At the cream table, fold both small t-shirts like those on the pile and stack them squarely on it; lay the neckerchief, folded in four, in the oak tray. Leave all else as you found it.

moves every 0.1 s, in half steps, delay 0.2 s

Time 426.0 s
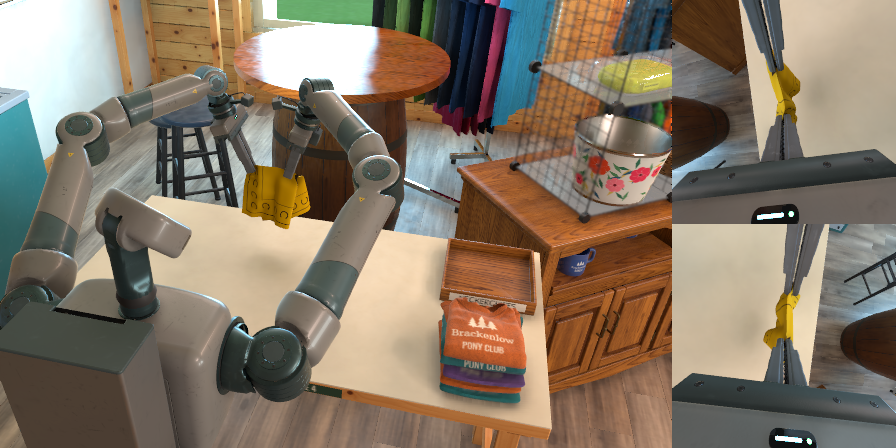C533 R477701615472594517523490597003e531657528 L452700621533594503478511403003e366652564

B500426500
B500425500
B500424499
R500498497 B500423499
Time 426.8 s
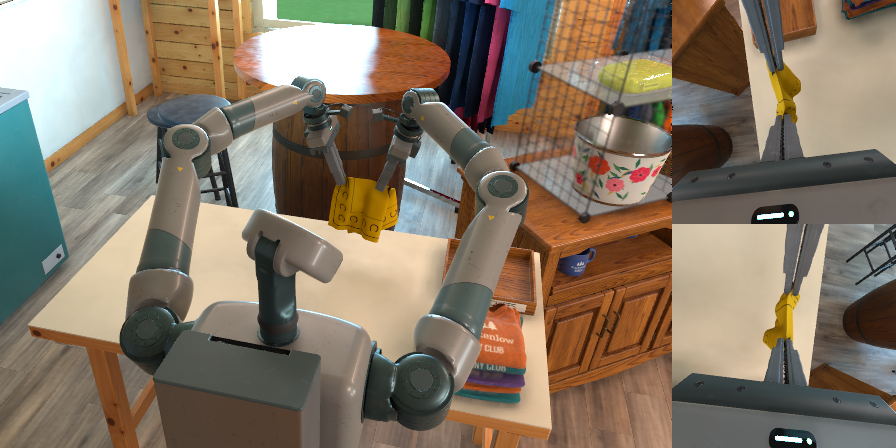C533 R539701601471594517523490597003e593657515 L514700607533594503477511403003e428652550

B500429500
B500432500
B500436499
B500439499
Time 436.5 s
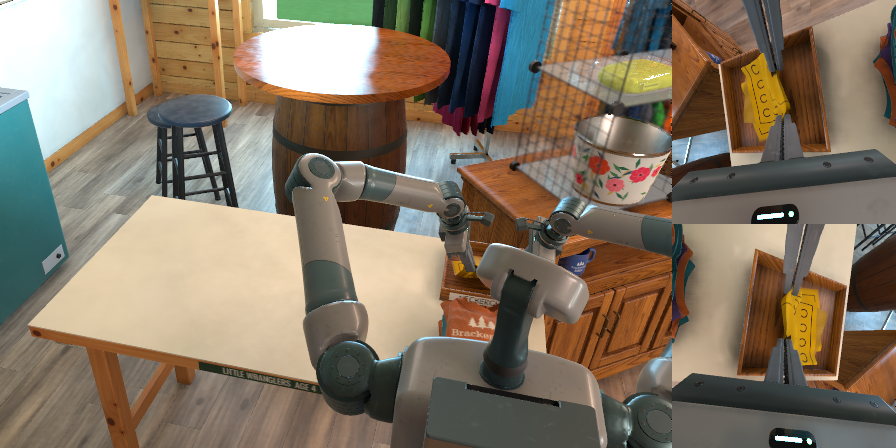C533 R621742569476590535522470593003e698670485 L596742574537590521479530407003e493658532

R506426524487500503500e468480517 L506428524487500503500
R503428520487500503500 L505426519487500503500
R503426513487500503500 L503424513487500503500
R501424504487500503500 L501422504487500503500
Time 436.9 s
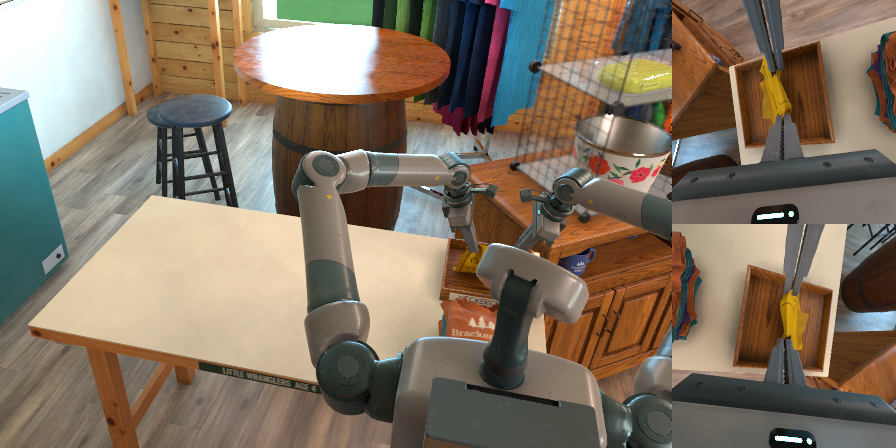C533 R622729573474593527522478595003e694666488 L597729579536593513478522405003e496657532

R500418497487500503500 L499420496487500503500
R498418491487502503500 L497418490488500504500
R497422487487500503500 L496422485486500505500
R494430479487500503500 L495430481485500504500
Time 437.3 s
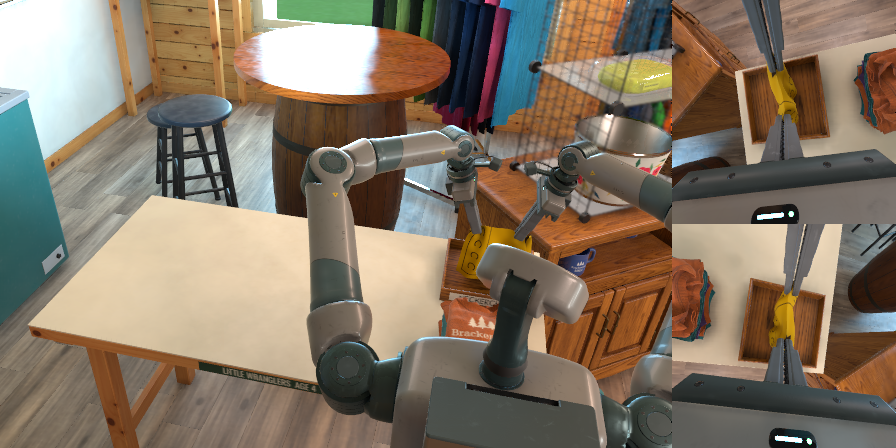C533 R623716574472594519522487597003e689662490 L598716580534594505478513403003e501654532

R493442465487500503500 L493442465485500504500
R489454450487500503500 L488454451487500503500e501478489
R487466444488500501500 L487466444490500503500
R488476449491500502500e506484488 L488476449491500502500
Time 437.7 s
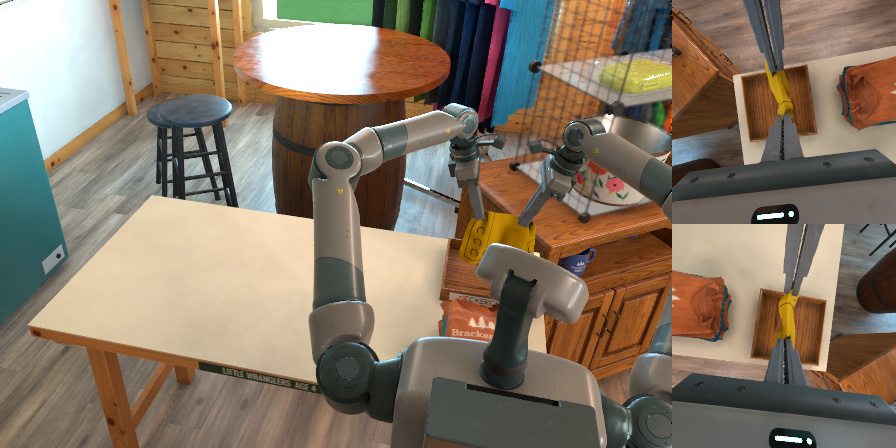C533 R622704570470595512523495597003e685657490 L597704576532595497478505403003e505650530

R491488466 L491488466
L495496484
hold
hold
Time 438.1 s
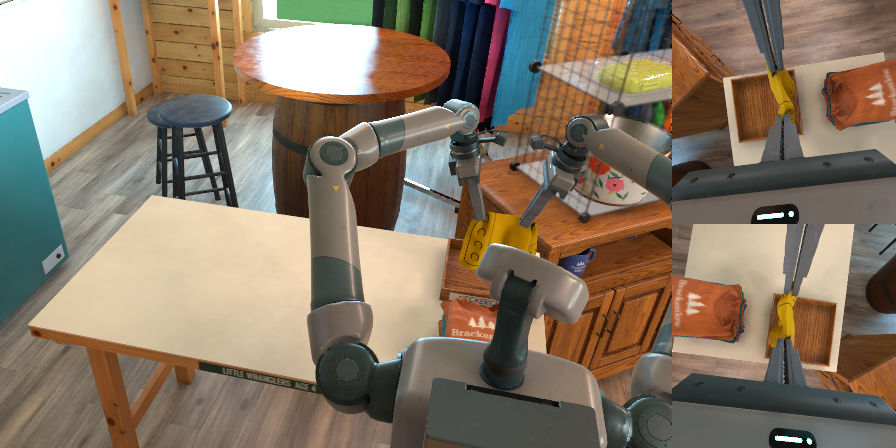C533 R620701562469595507523500597003e686654487 L595700568531595493478500403003e502647528

R500498497
hold
hold
hold
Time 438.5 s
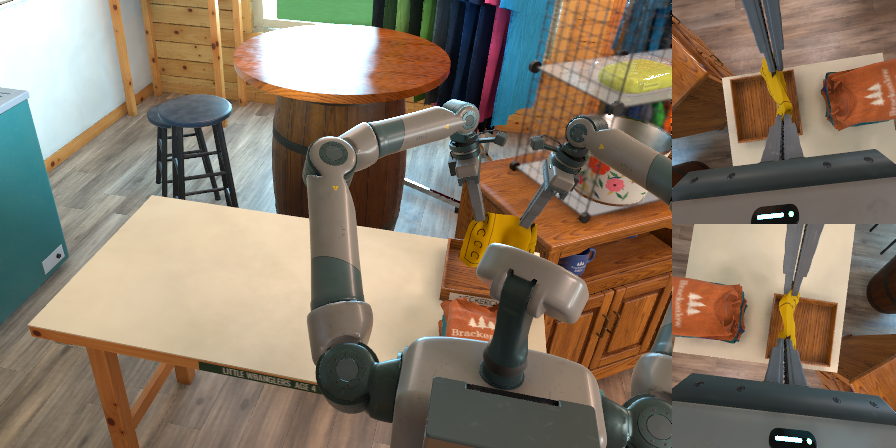C533 R620701563469595507523500597003e686654487 L595701568531595493478500403003e502647528

hold
B498504500
B495510500
B491516500
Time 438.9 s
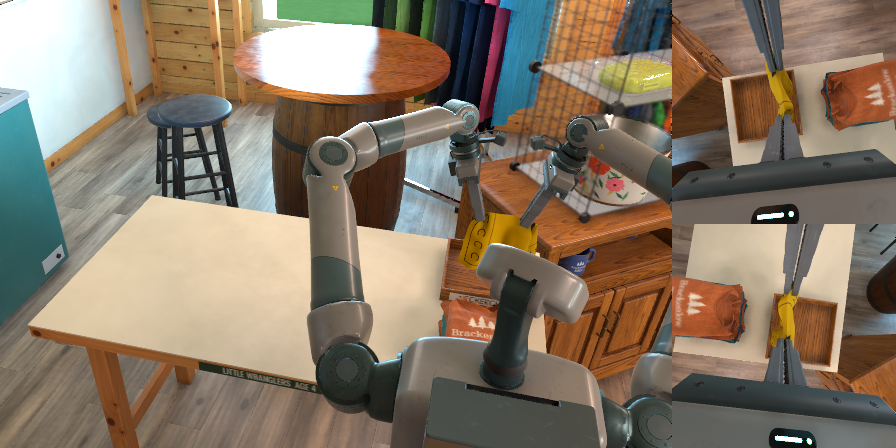C533 R620701562469595507522500597003e686654487 L595701568531595493478500403003e502647528

L492496496500500500500 B488522500
B484528500
B482533500
B479538500
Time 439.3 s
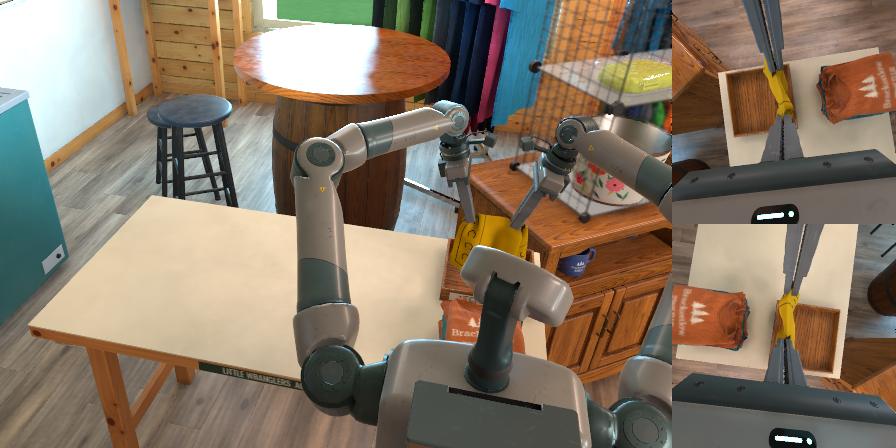C533 R612701560468595507522500597003e680654485 L587701566531595493478500403003e495646526

B476543500
B473548500
B472552501
L496496498 B470556501
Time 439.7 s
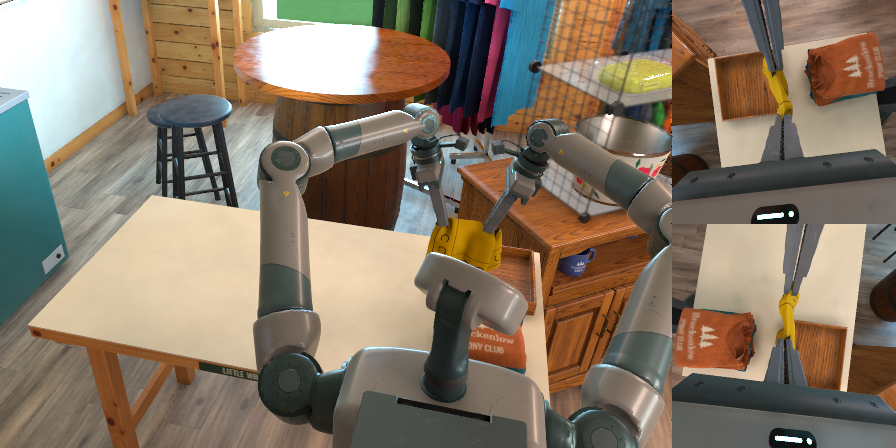C533 R594701555468595507522500597003e662654480 L569701560530595493478500403003e478646521

B468559500
B466561500
B465563500
B464565500
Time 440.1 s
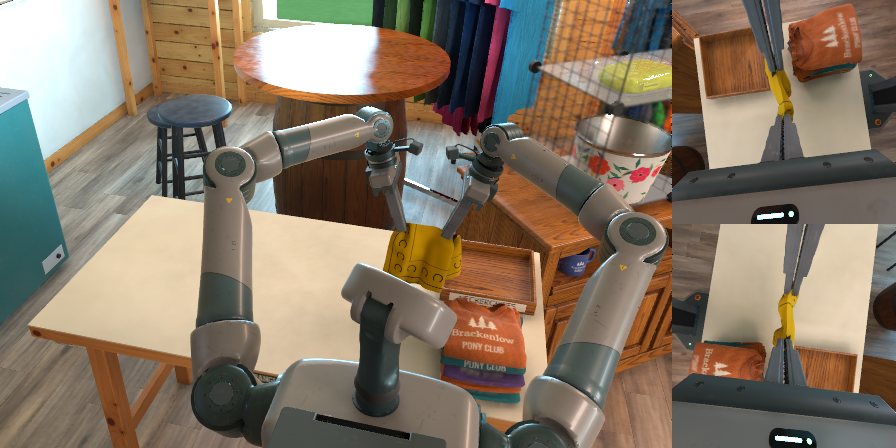C533 R567701548469595507522500597003e637654474 L542701553531595493478500403003e453646514

B464566500
B464566501
B464566501
B464565500
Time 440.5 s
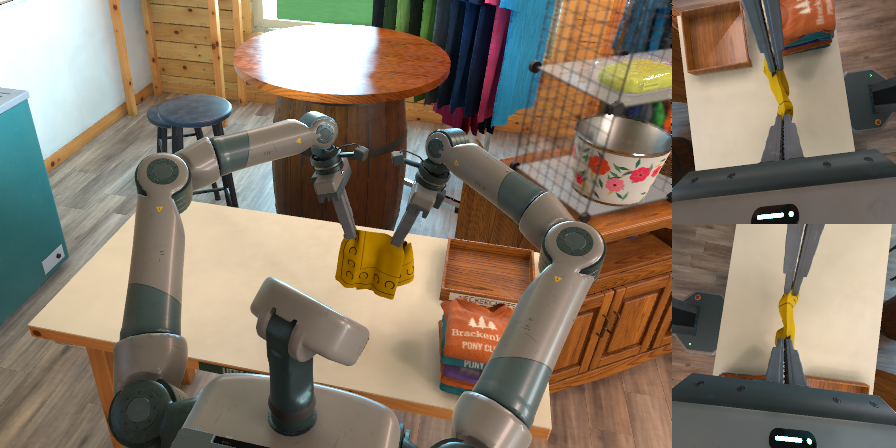C533 R537701539469595507522500597003e607654465 L512700545531595493478500403003e423646506

B465563500
B466561500
B468559500
B470556500
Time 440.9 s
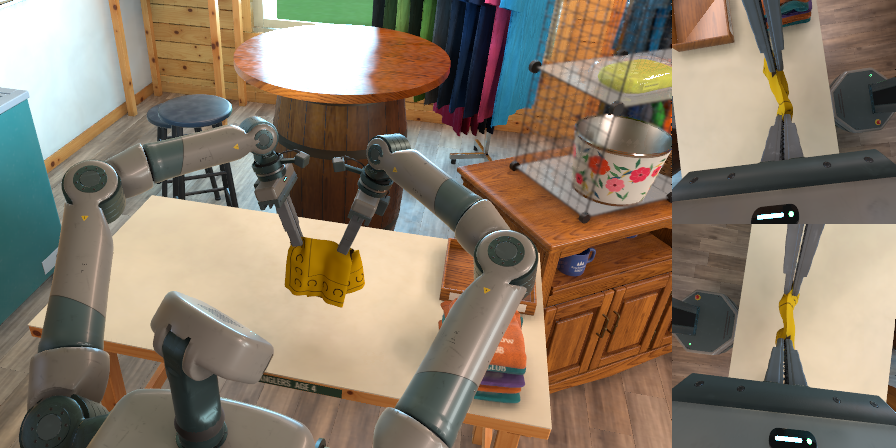C533 R507701531469595507522500597003e577654457 L482700536531595493478500402003e393646497

B471552501
B473548501
B476544500
B479539500
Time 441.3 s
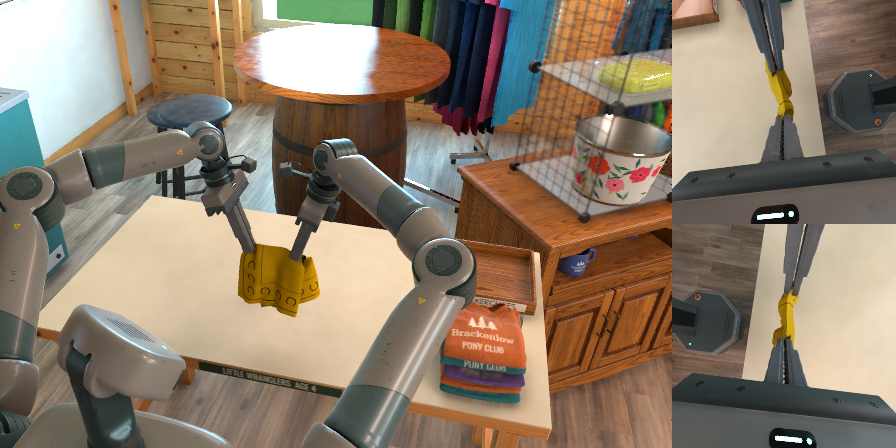C533 R481701524469595507522500598003e551654449 L456701529531595493478500402003e367647490

B482534500
B485528500
B488522500
B491516500
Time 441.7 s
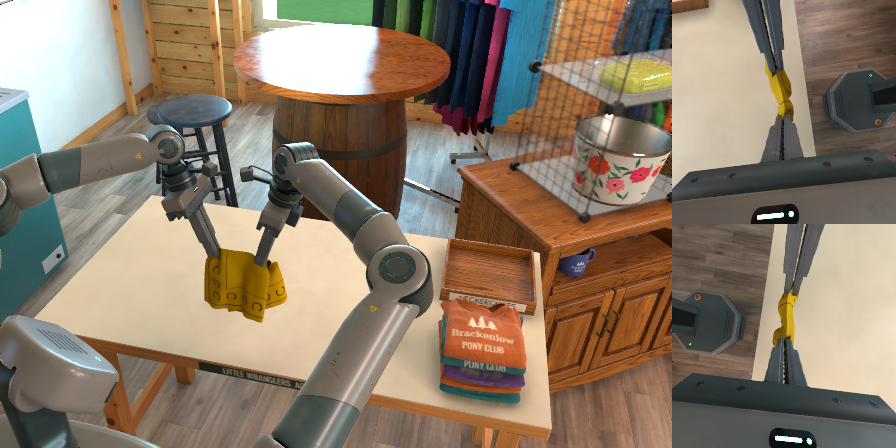C533 R464701519469595507522500598003e532654444 L439700524531595493478500402003e348647484

B494510500
B497505500
hold
hold
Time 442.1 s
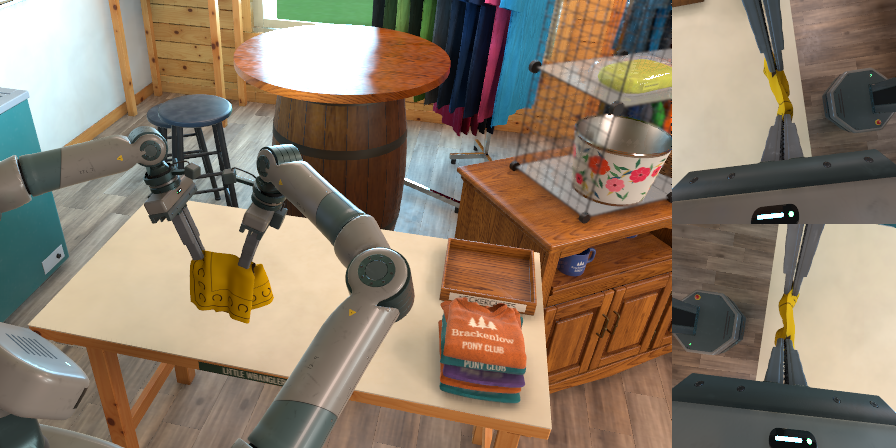C533 R457701517469595507522500598003e524654442 L432701522531595493478500402003e340647482

R500498497
hold
hold
hold
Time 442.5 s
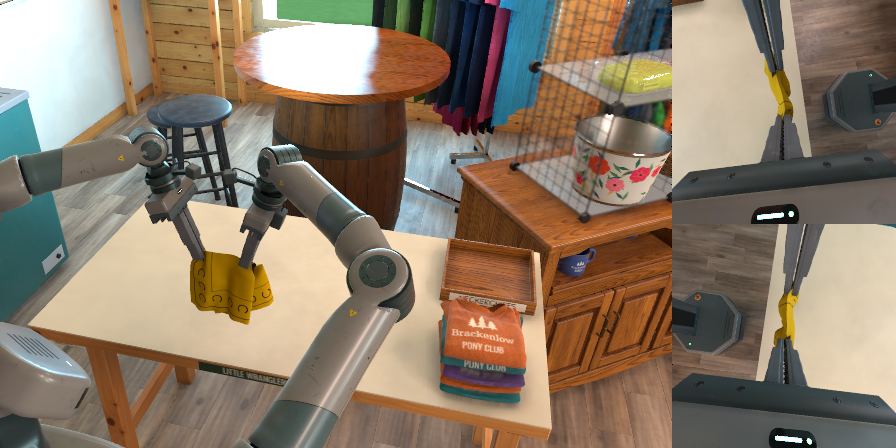C533 R457701517469595507522500598003e524654442 L432701522531595493478500402003e340647482

hold
hold
hold
hold
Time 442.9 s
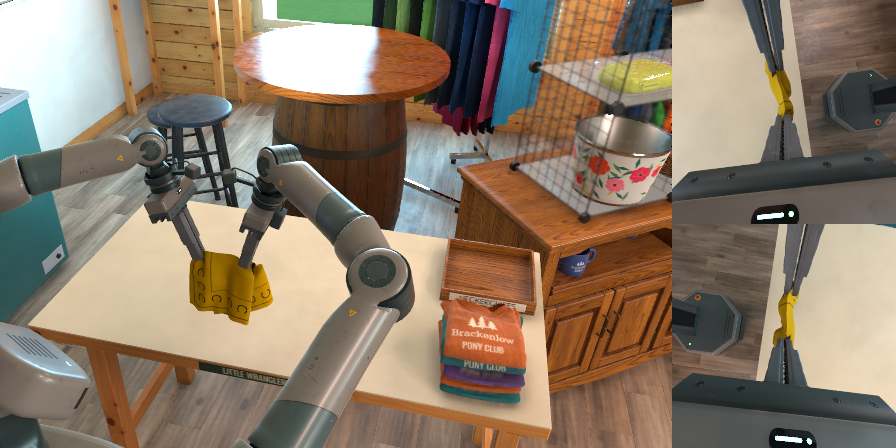C533 R457701517469595507522500598003e524654442 L432701522531595493478500402003e340646482

hold
hold
hold
hold
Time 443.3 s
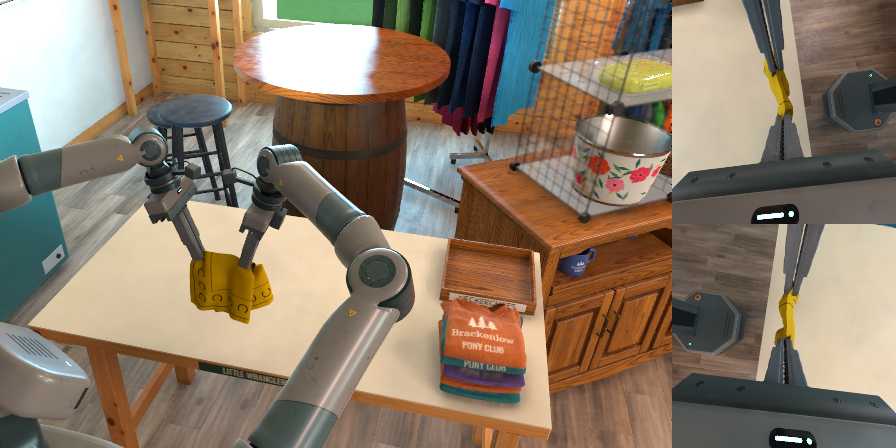C533 R457701517469595507522500598003e524654442 L432701522531595493478500402003e340646482

hold
R501498494 L501498494
R511498479 L511498479
R525500458 L525500458
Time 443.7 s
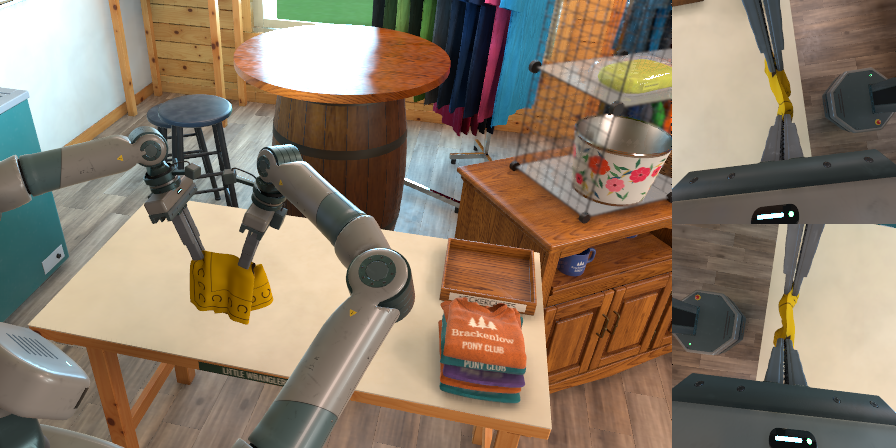C533 R457701517469595507522500598003e524654442 L432701522531595493478500402003e340646482

R545502430 L545502430
R557506410 L555506412
R561512405 L558514405
R556518409 L554520410
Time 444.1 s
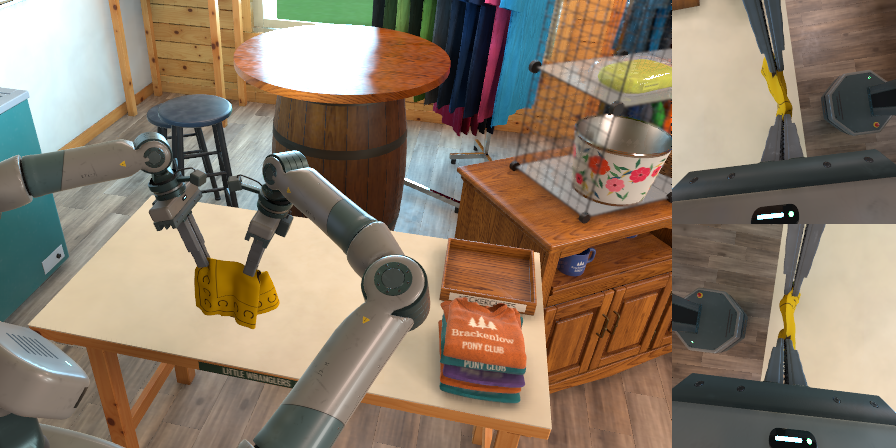C533 R462701509469595507522500597003e530654437 L437701515531595493478500402003e340645481

R544524420 L543524421e524488494
R533526434499500498500 L533526434
R518530448e533510464 L518530448
R507536459 L505536458
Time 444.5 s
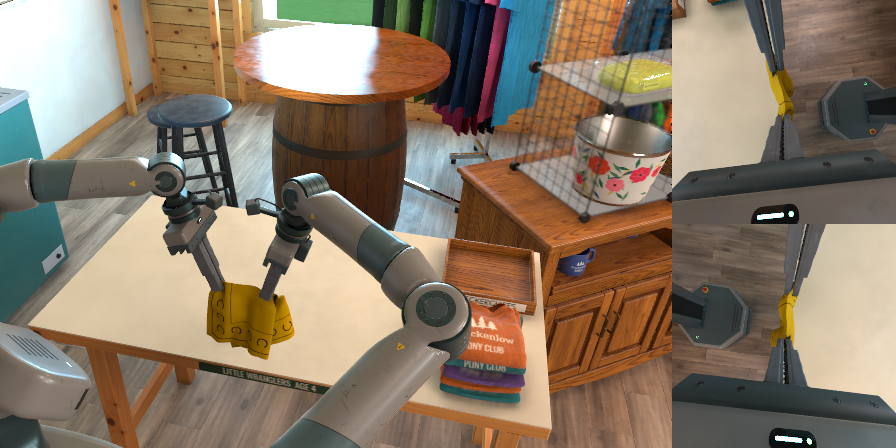C533 R472705494469595508522500597003e544656425 L447705500530595493478500402003e344642479

R497550467 L497550470
R495564474 L493564475
R493576478 L494576479
R494582482 L494580482
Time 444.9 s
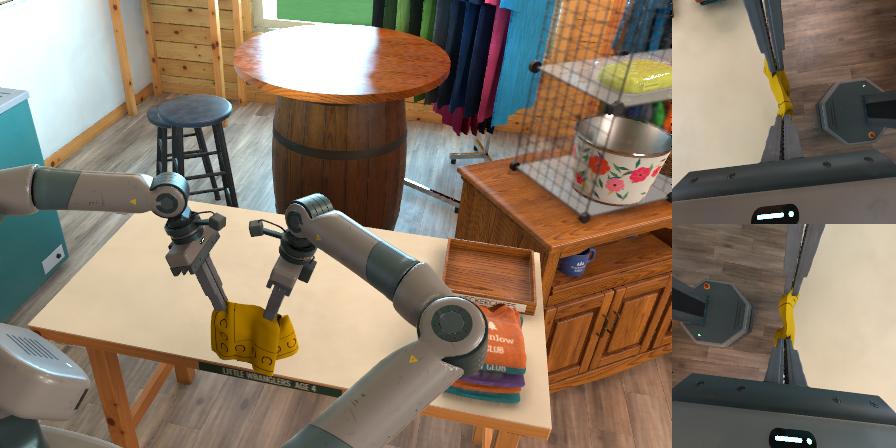C533 R473712487469595507522500597003e549659419 L448712493531595493478500402003e345641479

R496578485 L493578485e502528516
R497570490 L494572489
R499558498496500501500 L498558497496500501500
R501548507491500502500e495522519 L499548508491500502500
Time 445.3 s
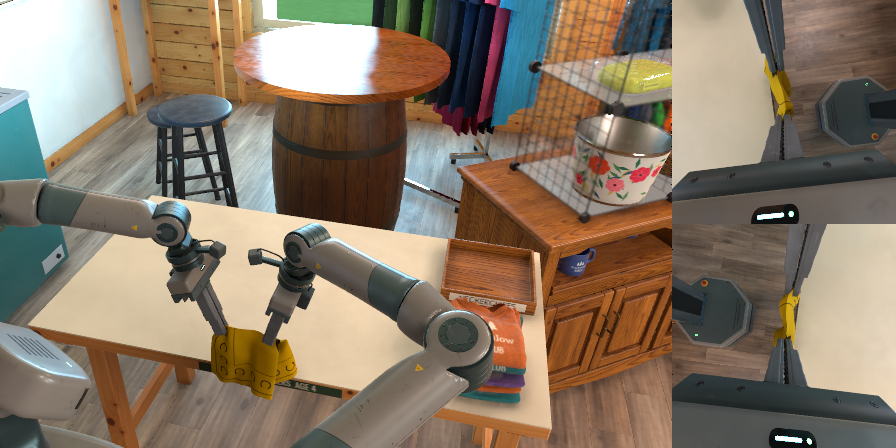C533 R473727484469595507522500597003e553665419 L448727490531595493478500402003e344646482

R503542520487500503500 L502542519488500501500
R505538529487500503500 L505538529487500503500
R505534536487500503500 L505534536487500503500
R508530539488500501500 L508530539487500503500
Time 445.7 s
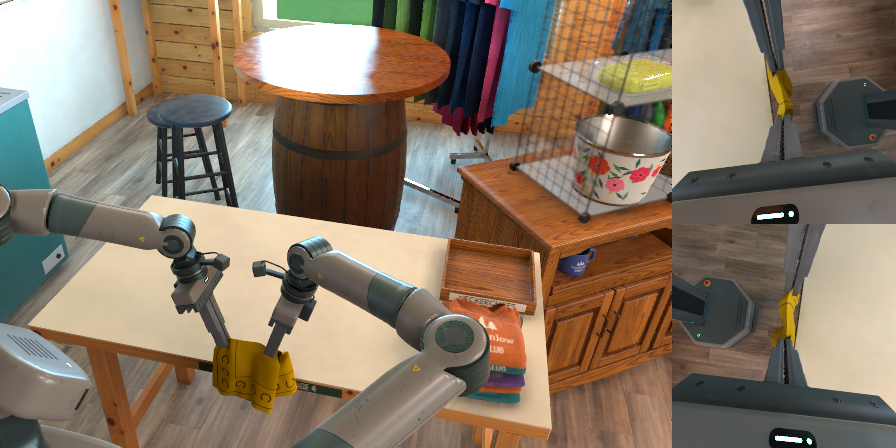C533 R473736486468595502522506597003e552670421 L448736492530595488478494403003e346652485

R509528544490500503500 L507528542488500501500
R509528544490500503500 L509528544488500501500
R508528539488502501495 L506528541490500503500
R508528537488502501500 L507530538490500503500
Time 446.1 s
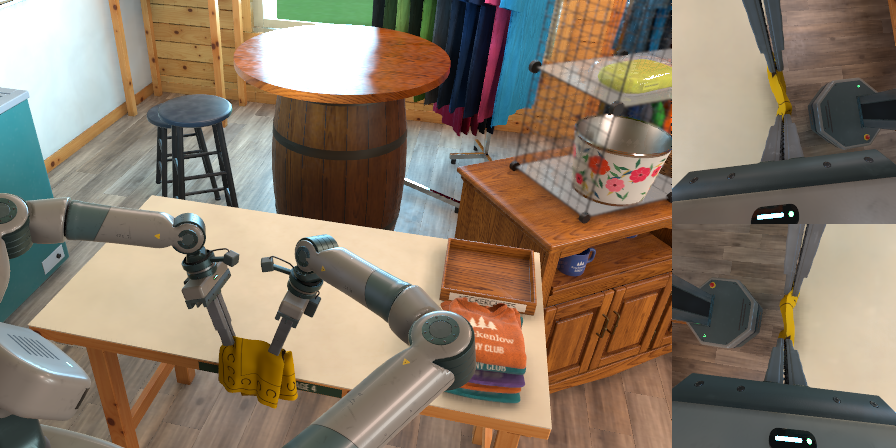C533 R475741493466594494522514597003e549674428 L450741499528594480478486403003e349661489

R507528535488500501500 L507528535490500503500
R507526535491500502500 L507526535490500503500
R506526534491500502500 L507526532490500503500
R506524534491500502500 L506524534491500502500
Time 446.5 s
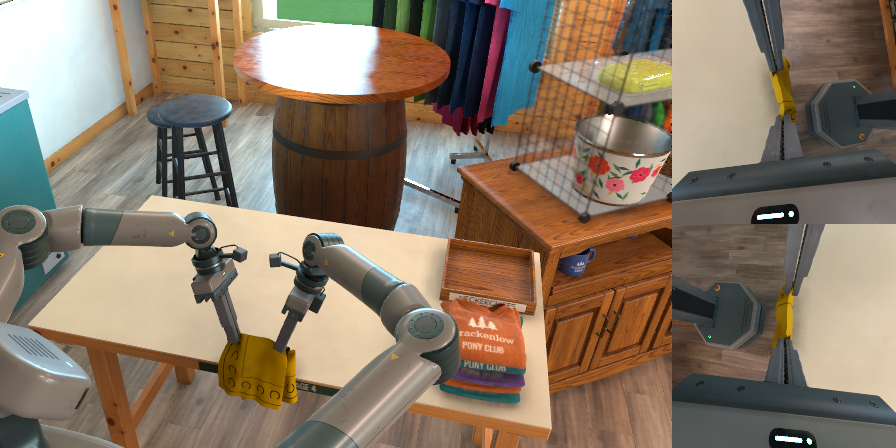C533 R476747500464593488522521595002e544678434 L451747506526593473478479405003e355669492

R506524534491500502500 L506524534491500502500
R506522534491500502500 L506522534491500502500
R505520526493500501500 L504518528491500502500
R503514520493500501500 L503514520494500502500
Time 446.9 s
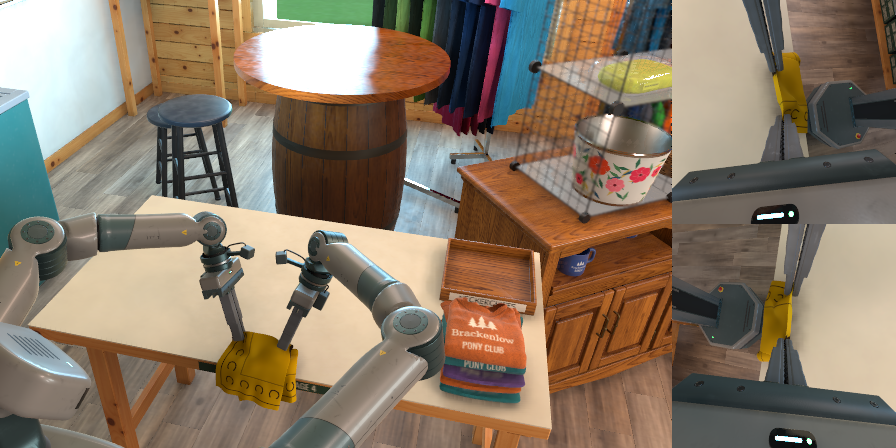C533 R478751507463591482521527594002e539683441 L453751512525591468478473406003e361676493

R501506512
L500502503
hold
hold
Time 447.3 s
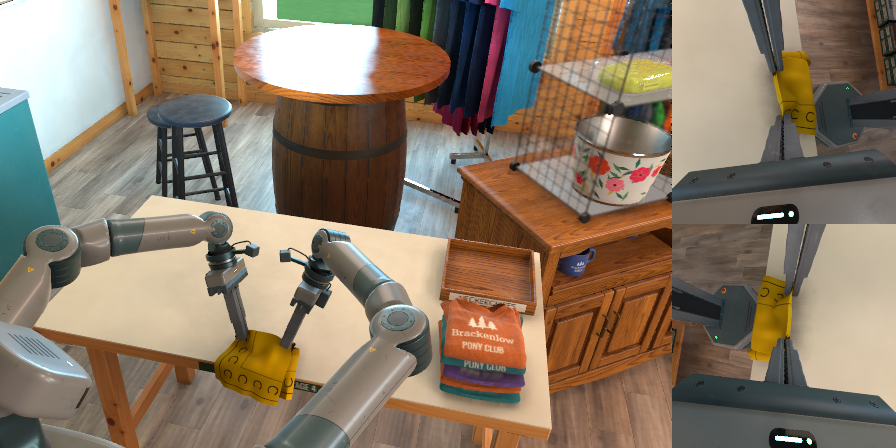C533 R478754510462590478521531593002e535686445 L454754516524590464479469407003e366681493

hold
hold
hold
L497498500
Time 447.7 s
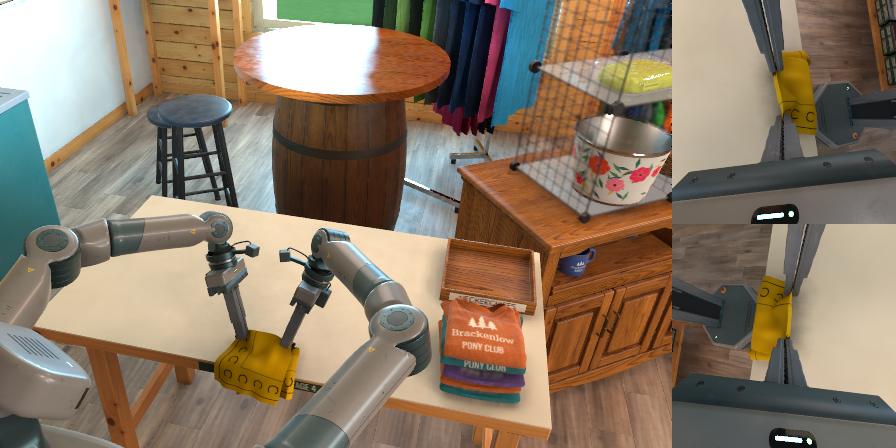C533 R478754510462590479521531593002e534686445 L454754516524590464479469407003e366681493

hold
hold
L496498498
hold
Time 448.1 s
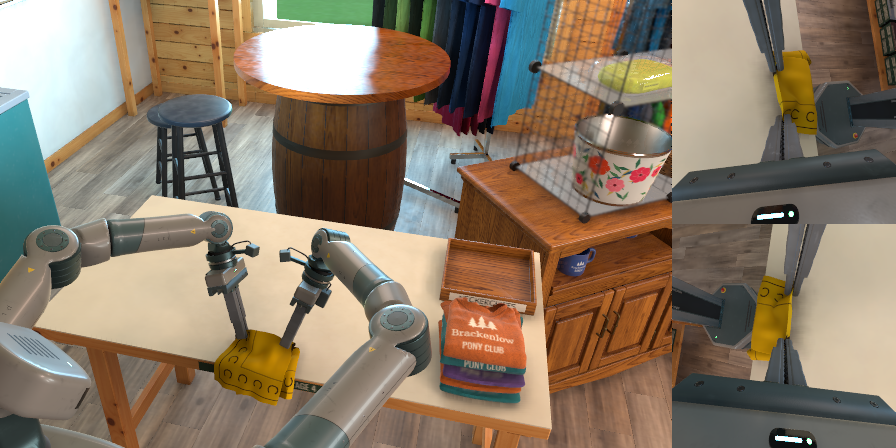C533 R478754510462590479521531593002e534686445 L454754516524590464479469407003e367681493

hold
hold
R500498503 L500498503
R502500509 L501498507
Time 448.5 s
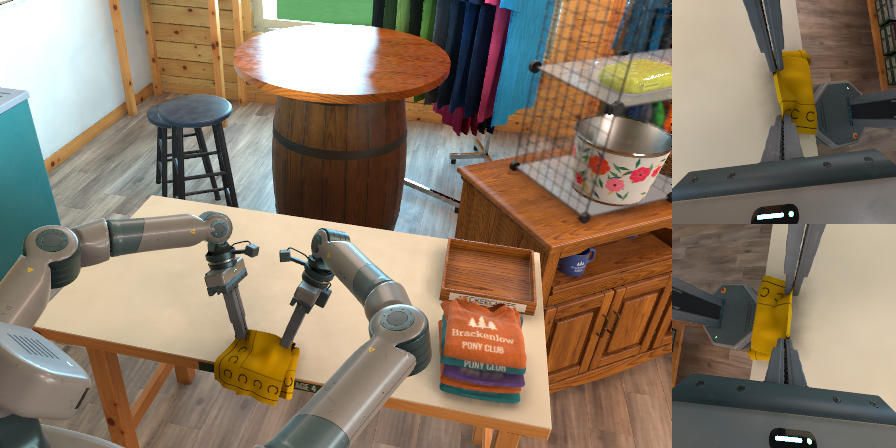C533 R478754511462590479521531593002e534686445 L453754516524590464479469407003e366681493

R504500515 L501500514
R503502520e475502520 L502502519
R503502523 L503502523
R503502523 L503502523
